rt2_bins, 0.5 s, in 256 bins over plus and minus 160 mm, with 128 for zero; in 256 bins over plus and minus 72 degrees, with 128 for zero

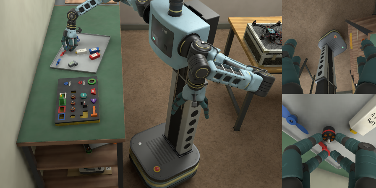R 429 -591 888, 31 13 -94, -38 92 0, 20, tips 19 -18 131, 19 18 132, -19 10 129, -19 -9 130. L 235 420 1174, 0 0 -100, 80 -60 0, 112, tips 19 66 131, 19 -66 131, -19 -66 131, -19 66 131. Base. Camera 821 1028 2046, -36 -62 -70, -88 48 3

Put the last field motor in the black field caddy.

0 154 206 166 128 128 124 243 128 128 128 128 128 128 128 128 128 128 128 128 128 128 128 128 128 128 0 128 128 128 128 128 128 128 128 128 128 128 128 128 128 128
